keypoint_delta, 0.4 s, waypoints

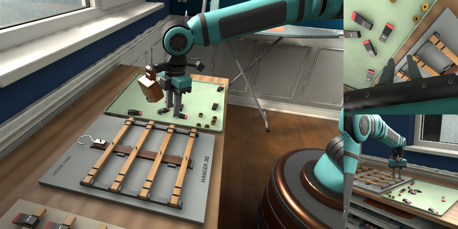R 20 386 635, -1 100 0, 60 0 -80, 29. Base. Camera 467, 2 55 84, 100 -4 0

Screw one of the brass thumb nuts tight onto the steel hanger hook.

R603518564488499485514499514
